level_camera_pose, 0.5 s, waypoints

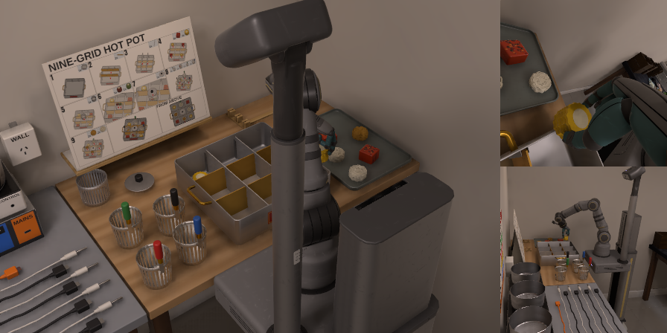R 151 975 1288, 0 100 1, 91 0 -42, 23, tips 13 15 104, 13 63 105, 5 38 53. Base. Camera 1109, -2 62 78, 100 3 0
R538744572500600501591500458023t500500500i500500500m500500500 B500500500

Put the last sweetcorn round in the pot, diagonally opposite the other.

R526760564500600499591500458008t501516497i502484496
